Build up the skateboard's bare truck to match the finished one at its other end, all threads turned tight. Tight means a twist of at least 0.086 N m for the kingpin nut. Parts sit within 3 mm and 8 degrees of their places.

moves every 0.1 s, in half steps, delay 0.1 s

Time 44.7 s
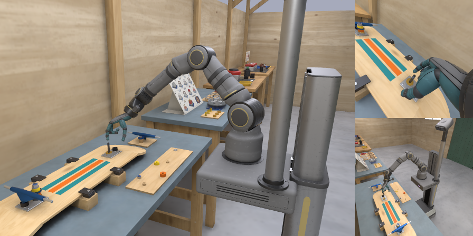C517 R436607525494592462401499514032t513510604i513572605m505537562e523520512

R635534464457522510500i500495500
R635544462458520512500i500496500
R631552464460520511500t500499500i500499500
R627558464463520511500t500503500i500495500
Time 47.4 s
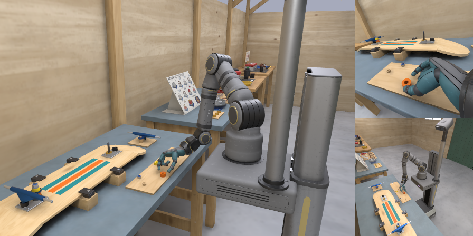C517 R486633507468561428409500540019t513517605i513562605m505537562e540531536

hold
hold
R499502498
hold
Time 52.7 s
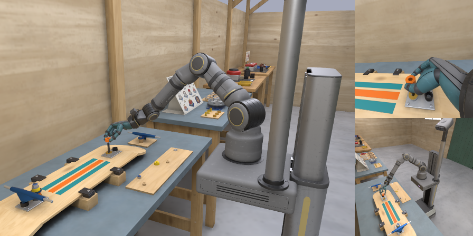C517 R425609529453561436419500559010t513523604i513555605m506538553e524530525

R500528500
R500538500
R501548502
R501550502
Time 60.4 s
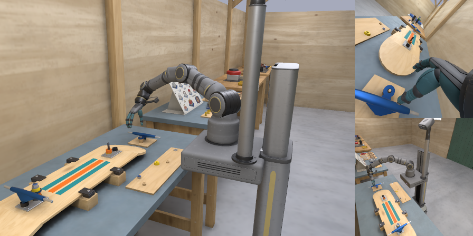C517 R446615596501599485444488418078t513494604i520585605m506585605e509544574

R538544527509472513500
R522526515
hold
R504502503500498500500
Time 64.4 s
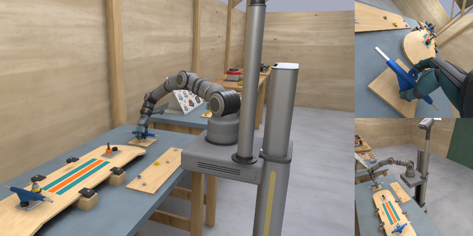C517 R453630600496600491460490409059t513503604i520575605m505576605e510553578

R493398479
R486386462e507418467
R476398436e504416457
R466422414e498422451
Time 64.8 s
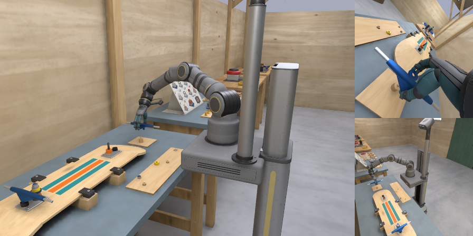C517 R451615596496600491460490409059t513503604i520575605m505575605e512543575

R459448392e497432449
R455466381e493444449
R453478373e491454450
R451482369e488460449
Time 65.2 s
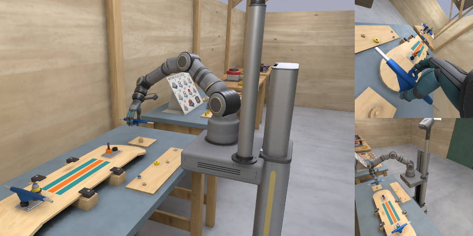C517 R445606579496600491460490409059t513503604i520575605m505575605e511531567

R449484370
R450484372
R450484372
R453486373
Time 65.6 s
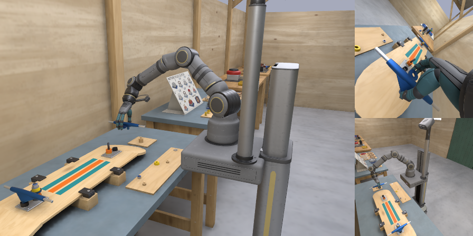C517 R436604558496600491460490409059t513503604i520575605m505575605e509525559

R453488377
R457492389
R467510411
R478530439
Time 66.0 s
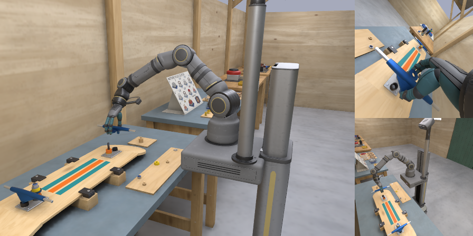C517 R429603539496600491460490409059t513503604i520575605m505575605e506523552

R489544467
R495542487
R499528498
hold
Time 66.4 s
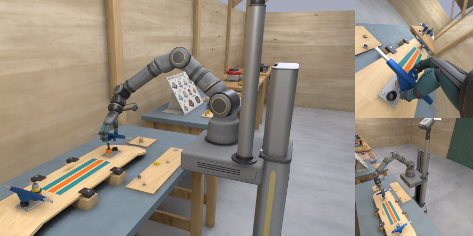C517 R427609532496600491460490409059t513503604i520575605m505575605e503525551

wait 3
R500498500
hold
hold
R503502501499500503500
R503508501500500504500
R503512501
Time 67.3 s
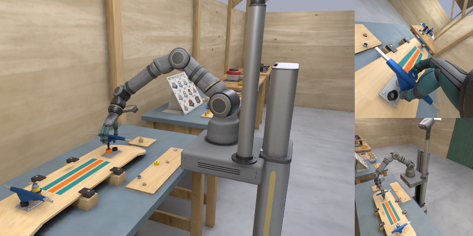C517 R427610532496599491460490409059t513503604i520575605m505575605e502526551

R501516502t500514499
R501524502
R501530502
R501532502
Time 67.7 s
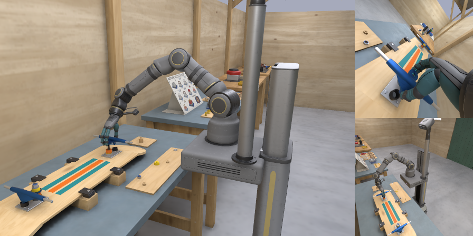C517 R427613532494599491460489409059t513503604i520575605m505575605e502527552

R500528500
R502522499
R502518499
hold
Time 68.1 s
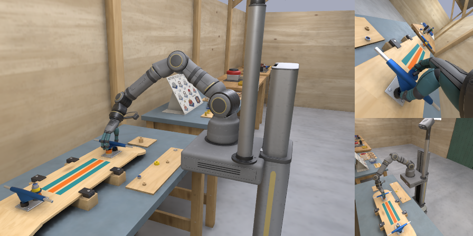C517 R427618532494599491460489409060t512503604i520575605m505575605e501530553

hold
hold
hold
hold
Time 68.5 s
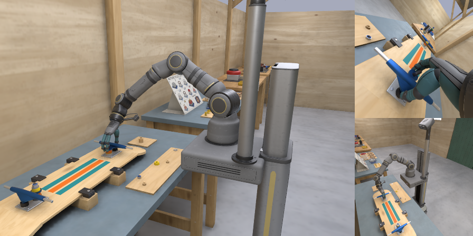C517 R427619532494599491460490409060t512503604i520575605m505575605e500530553

R500502500t500507501i500496501m500497500
Rt501500500i500499500m500499500
Rt500499500i500501500m500501500
Rt500499500i500502500m500502500
Rt500498500i500503500m500503500
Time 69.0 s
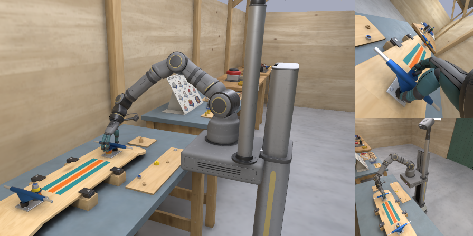C517 R427620532494599491460490409062t512501604i520576605m505576605e500530553

R501502502498500501500t500497500i500503500m500503500
Rt500493500i500505500m500505500
Rt501493500
hold
Rt501499500
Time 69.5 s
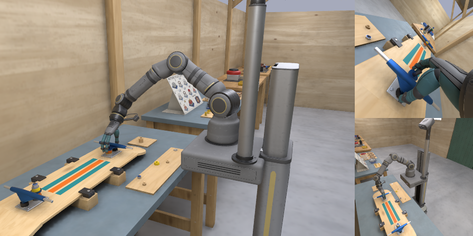C517 R427620532494599491460489409074t512495604i520582605m505581605e500530554

R500492500t500502501
R500482500
R501466502t500502500
R501448502
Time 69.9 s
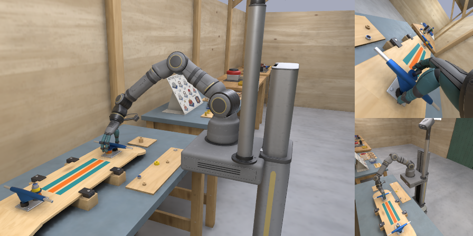C517 R427619532494599491460489409075t513495605i520582605m505582605e500530554

R501440502t500501500
R500446500
R500462500
hold
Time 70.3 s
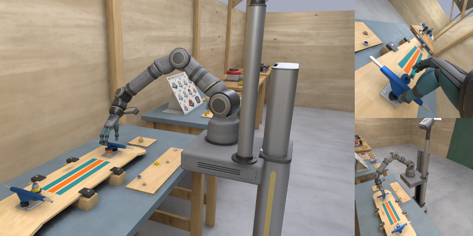C517 R427611532494599491460489409073t513496605i520582605m505582605e503526552

hold
hold
hold
B500501500
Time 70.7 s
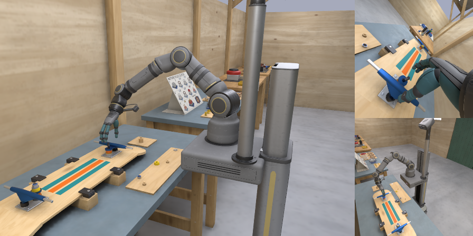C517 R427608532494599491460489409073t513496605i520582605m505582605e504525551

B499507500
B498519500
B496533500
B494546500
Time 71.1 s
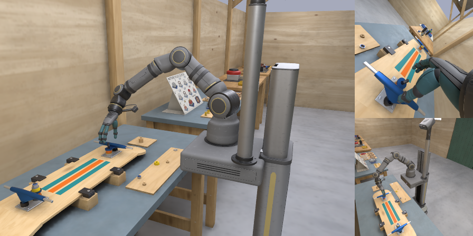C517 R426608528494599490460489409073t513496605i520582605m505582605e503525549

B493555501
B492562501
B492566501
B491566500
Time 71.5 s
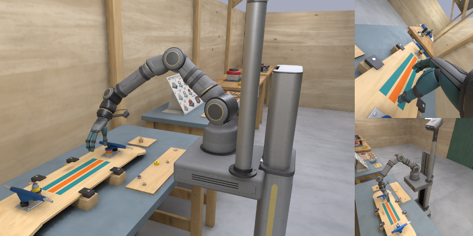C517 R419608506494599490460489409073t513496605i520582605m505582605e497525528

B492563500
B493556500
B494547501
B495536501
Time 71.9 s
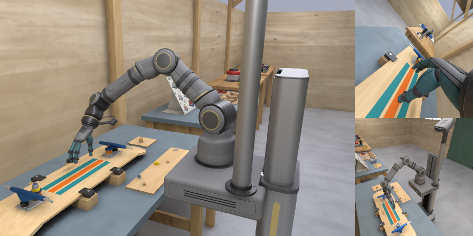C517 R412608481494599491460489409073t513496605i520582605m505582605e490525503

B497522500
hold
hold
hold
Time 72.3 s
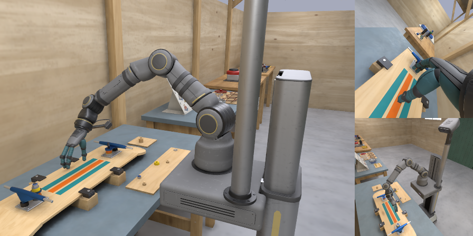C517 R410608474494599491460489409073t513496605i520582605m505582605e487525493

hold
hold
hold
hold
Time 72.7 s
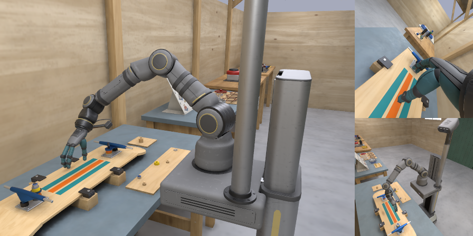C517 R410608474494599491460489409073t513496605i520582605m505582605e487525493

hold
Rt500499500i498501500m499493499
Rt500497500i496504500m499476492
Rt500494499i494505499m499460474
Rt500494499i494505499m500463463
Rm501479469
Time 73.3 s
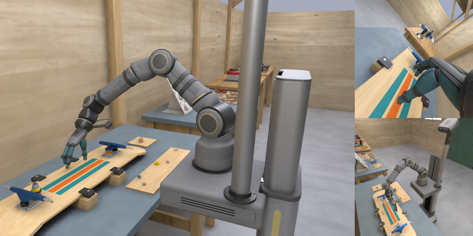C517 R410608474494599491460489409066t513493604i517587605m504558597e487525493

Rm501493484
Rm501498494
Rm500500495
Rm500500496
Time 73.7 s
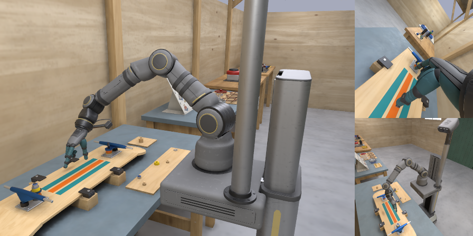C517 R410608474494599491460489409060t513490603i513589604m505537566e487525493

R506500506499504498500t500510502i500489502
R514500513498512496500t500516502i500484502
R531498528495528491500t500516501i500484501
R551498547492546486500t500511500i500489500
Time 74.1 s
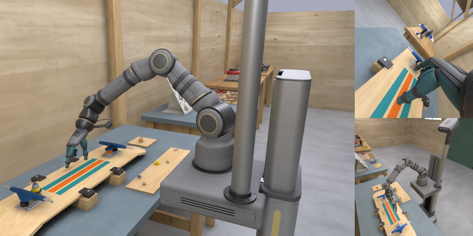C517 R411609474495599490459489410049t513497605i513580605m505537563e487524493

R570498562488562482500t500509500i500489500
R583500573486572478500t500511500i500490500
R589500579483576477500t500504500i500497500m500500499
R590502581480578479500t500499500i500499500m500500499
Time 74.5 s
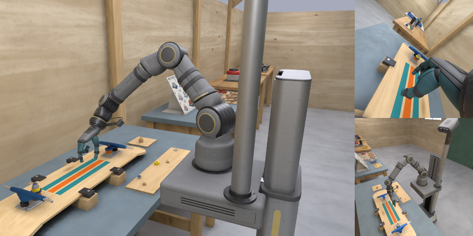C517 R420608483500599486433489427027t513511605i513565606m505537563e496518495

R592504582477580483500t500502500i500498500m500500501
R593508583474580487500t500504500m500500501
R596514584474580489500
R598520583471580493500t500503499i500496499m500500499
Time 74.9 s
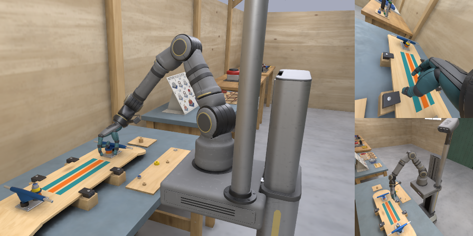C517 R435609495500596473407491464023t513514605i513563606m505536563e507512494

R598524583471580497500i500499500
R598526583472578499500
R598530583470578500500
R600532582471578502500m500500501
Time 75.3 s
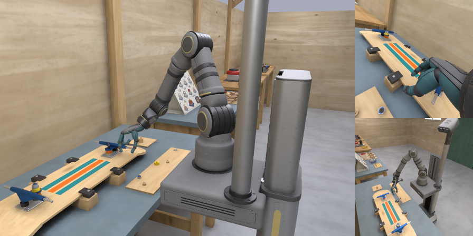C517 R451612508488591461401491510019t513517604i513561605m505536562e516510496

R601538581471580502500
R601544581472578504500
R597552577473574505500
R589562572476566506500
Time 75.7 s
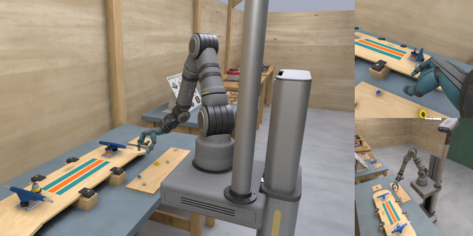C517 R466618522467584456415495553019t513517604i513561606m505536563e522511501

R574562560482554505500
R554554544489538504500
R533538527495522503500
hold
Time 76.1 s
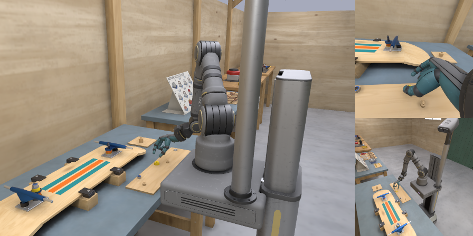C517 R479627532451577460437500578019t513517604i513561606m505536563e526518511

hold
hold
hold
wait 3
R496508497
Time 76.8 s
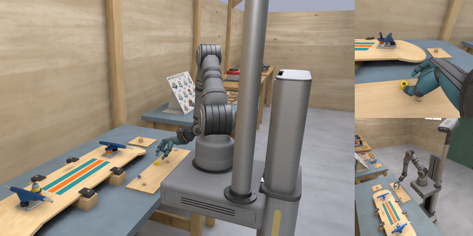C517 R481629534448577462440500580019t513517604i513561606m505536563e527520513

R492516493
R487526489
R482532487
R483530486
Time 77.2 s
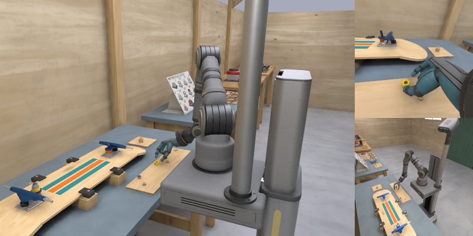C517 R480632533448577462440500580019t513517604i513561606m505536563e527521515

R485524490
R492514493
R495508498
hold
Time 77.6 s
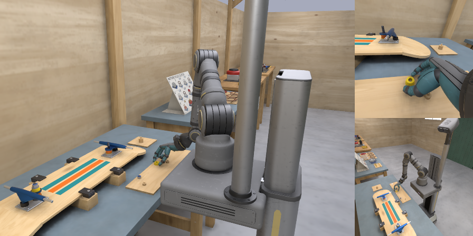C517 R477636531448576462440500580019t513517604i513561606m505536563e525525518

hold
Rt499500501i499501500
hold
Rt499501501
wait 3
Rt499507500i500495500
Rt499507499i500494500
Rt499508499
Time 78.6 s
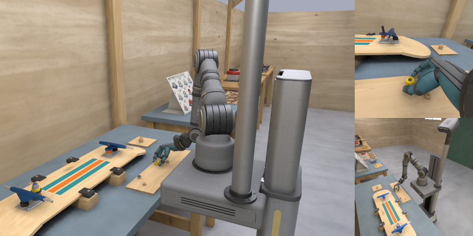C517 R477636531448577461440500580019t514517605i513561606m505536563e525525518

Rt499507499i500494499
Ri500493500
hold
Rt499502499i500496499m500500499
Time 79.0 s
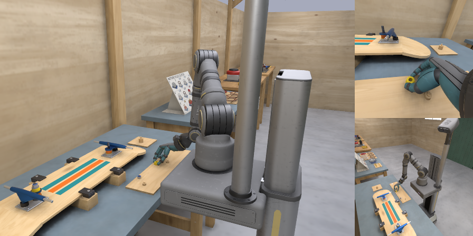C517 R477636531448576462440500580009t514525605i513556606m505536563e525525518

Rt500506498i501493497m500500497
Rt500507498i501492497
Rt500509498i501491498m500500497
Rm500500497
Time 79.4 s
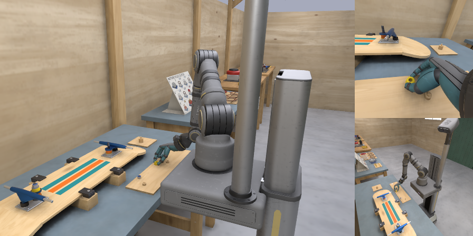C517 R477636531448576462440500580008t513525604i513555605m505537560e525525518

hold
Rm500500497
hold
R500500500
R499488498m500500498
R496472500
